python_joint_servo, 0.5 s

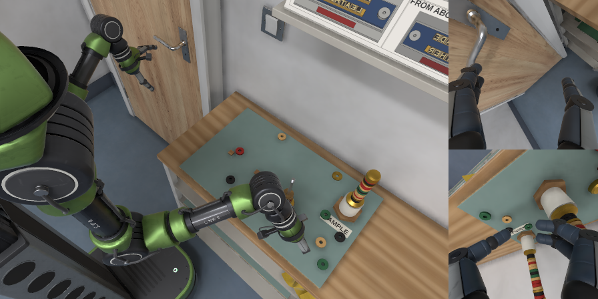R joints 33 -6 114 -30 -82 -91, 428 -481 926, 42 -7 -91, 41 90 12, 36, tips 0 -27 130, 12 26 131, -12 26 131. L joints 9 0 120 18 -116 28, 530 258 997, 64 10 -76, -61 -53 -59, 126, tips 0 75 145, 12 -74 147, -12 -74 147. Torso joints 702. Base. Camera 80 -552 1775, 39 39 -83, 68 -73 -2
right.servo_j([0.571, -0.107, 1.995, -0.528, -1.439, -1.589])
right.gripper.move(0.036)
right.move_thumb(0.000, -0.027, 0.130)
right.move_index(0.012, 0.026, 0.131)
right.move_middle(-0.012, 0.026, 0.131)
left.servo_j([0.151, -0.003, 2.102, 0.312, -2.017, 0.491])
left.gripper.move(0.126)
left.move_thumb(0.000, 0.075, 0.145)
left.move_index(0.012, -0.074, 0.147)
left.move_middle(-0.012, -0.074, 0.147)
torso.move(0.702)
base.move(0.000, 0.000, 0.000)

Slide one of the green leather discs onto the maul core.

right.servo_j([0.568, 0.059, 1.753, -0.617, -1.654, -1.211])
right.move_thumb(0.000, -0.027, 0.129)
right.move_middle(-0.012, 0.026, 0.130)
